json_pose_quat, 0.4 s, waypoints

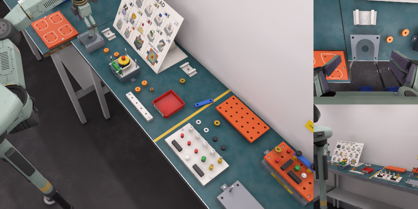R 777 186 116, -1 0 -100, -31 -95 0, 120. Base. Camera 48 -783 1144, 44 34 -83, 58 -82 -3
{"arm": {"position": [0.777, 0.186, 0.116], "rotation": [0.001, 0.988, -0.155, -0.004], "gripper": 0.120}, "base": [0.000, 0.000, 0.000]}

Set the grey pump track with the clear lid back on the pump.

{"arm": {"position": [0.777, 0.188, 0.026], "rotation": [-0.001, 0.988, -0.156, -0.003]}}
